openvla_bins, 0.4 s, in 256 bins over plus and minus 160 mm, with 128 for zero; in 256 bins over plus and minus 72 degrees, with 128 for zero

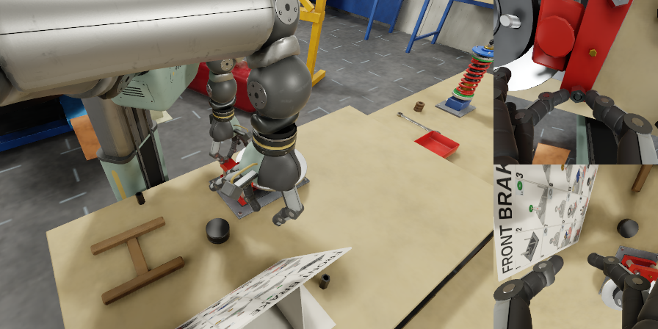R 35 80 502, -2 74 67, -79 -42 45, 28, tips 0 -24 144, 23 103 129, 0 22 146, -23 102 129. L -64 -26 898, 0 73 68, -66 51 -55, 17, tips 0 19 145, 23 -80 145, 0 -15 146, -23 -82 144. Base. Camera 707, 1 -74 -67

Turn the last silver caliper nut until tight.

128 128 128 128 128 128 57 128 128 128 128 128 128 128 128 128 128 128 128 128 126 126 128 66 71 60 128 132 128 128 113 118 128 125 128 128 116 120 128 128 128
